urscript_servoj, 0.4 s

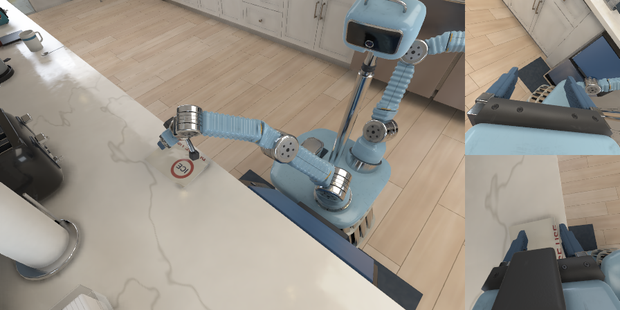R joints -14 -29 -107 28 -63 93 48, -390 -591 968, -67 -4 -74, -5 100 0, 67. L joints -14 -14 -23 86 26 89 127, 381 293 964, 35 -73 -59, -74 -60 30, 94. Torso joints 252. Camera 224 -837 1591, -49 41 -76, 71 70 -8
servoj([-0.2482, -0.5023, -1.8645, 0.4843, -1.0977, 1.6236, 0.8434]) # right
rq_move(73) # right
servoj([-0.2488, -0.2434, -0.4072, 1.5096, 0.4485, 1.5486, 2.2193]) # left
rq_move(0) # left
set_torso([0.252])

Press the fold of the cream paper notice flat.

servoj([-0.0102, -0.4040, -1.6799, 0.5432, -0.8880, 1.7187, 0.7038]) # right
rq_move(0) # right
servoj([-0.2491, -0.2446, -0.4053, 1.5105, 0.4472, 1.5476, 2.2211]) # left
